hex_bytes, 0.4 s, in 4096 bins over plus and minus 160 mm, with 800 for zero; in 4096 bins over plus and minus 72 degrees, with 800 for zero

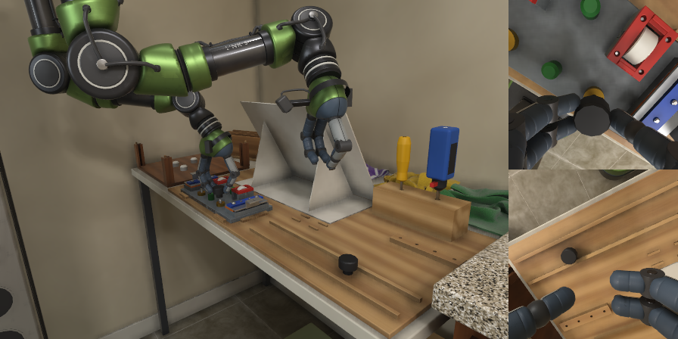R 118 168 586, 0 100 0, -25 0 97, 28, tips 0 -23 130, 12 22 131, -12 22 131. L -107 292 860, -1 100 -1, 91 0 -42, 25, tips 0 22 145, 12 -20 146, -12 -20 146. Base. Camera 366, -1 28 96, 100 5 0

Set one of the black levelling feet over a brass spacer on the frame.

800800800800800800C8380080080080080080080080080080080583F800800800EAD800800800800800800800800800800800800
